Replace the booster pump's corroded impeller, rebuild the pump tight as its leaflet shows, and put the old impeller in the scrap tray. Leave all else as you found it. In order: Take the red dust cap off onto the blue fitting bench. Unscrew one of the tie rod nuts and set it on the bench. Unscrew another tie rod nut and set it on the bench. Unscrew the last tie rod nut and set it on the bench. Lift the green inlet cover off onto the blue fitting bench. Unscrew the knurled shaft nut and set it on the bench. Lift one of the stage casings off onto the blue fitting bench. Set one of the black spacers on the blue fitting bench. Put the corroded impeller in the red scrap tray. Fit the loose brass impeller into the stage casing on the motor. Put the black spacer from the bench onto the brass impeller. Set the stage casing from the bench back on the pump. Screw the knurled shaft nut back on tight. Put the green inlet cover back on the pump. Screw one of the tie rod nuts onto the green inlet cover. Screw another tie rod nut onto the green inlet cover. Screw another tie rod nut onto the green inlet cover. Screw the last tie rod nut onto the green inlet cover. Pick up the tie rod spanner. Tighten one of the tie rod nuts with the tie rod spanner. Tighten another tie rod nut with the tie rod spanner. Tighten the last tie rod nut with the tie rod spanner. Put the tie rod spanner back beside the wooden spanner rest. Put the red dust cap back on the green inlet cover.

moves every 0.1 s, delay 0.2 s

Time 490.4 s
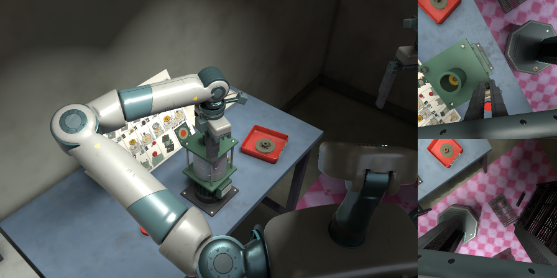C544 R635671464500600501599500515128e701630416 L501709445500600500516500401012e425649408

L499501500500585501500e499517508
L499501500501585500500
L499501500501586500500
L499501500501586501500e500518508
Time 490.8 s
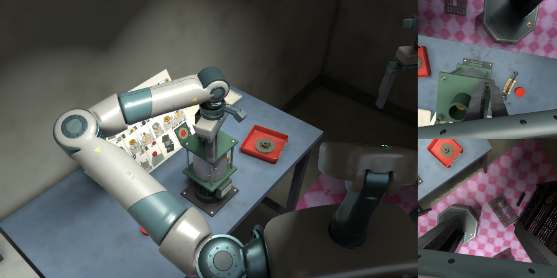C544 R635671464500600501599500515128e701630416 L501709445500600500434500425012e424655411

L499501500501586501500
L500501500501585501500e502515508
L500501501501585501500
L500501501501585501500e502516508
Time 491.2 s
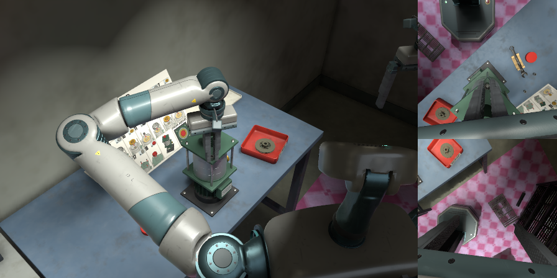C544 R635671464500600501599500515128e701630416 L501709445500600500400500503012e424661413

L500501501501574501500
L500501501501557500500
L500501500501536500500
L500501500500520500500
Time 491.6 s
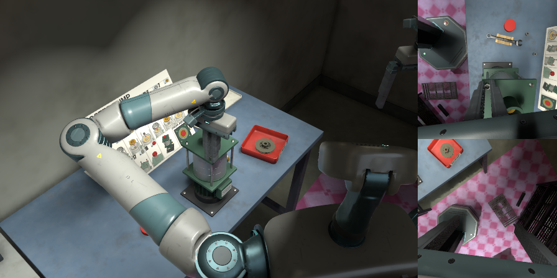C544 R635671464500600501599500515128e701630416 L500709445500600500428500569012e425665415

hold
hold
hold
hold
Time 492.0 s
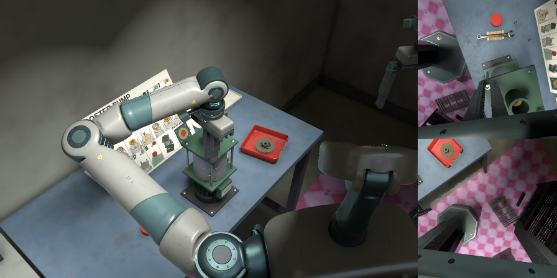C544 R635671464500600501599500515128e701630416 L500709445500600500436500577013e425666416

L500500500501501500512
hold
hold
hold
